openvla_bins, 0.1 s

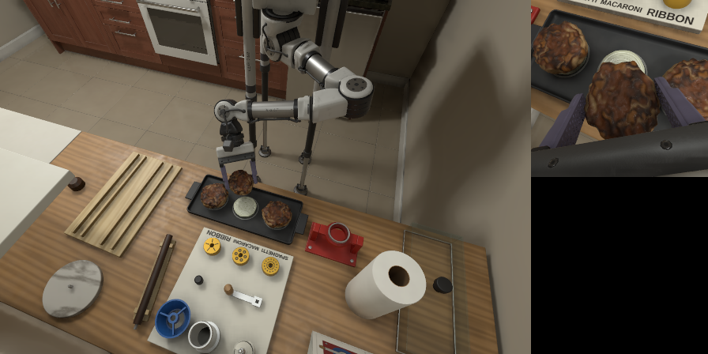R -77 17 847, 16 95 27, -97 20 -13, 78. Base. Camera 786, 0 -56 -83

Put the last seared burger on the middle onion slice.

130 135 125 128 128 128 180 128 128 128
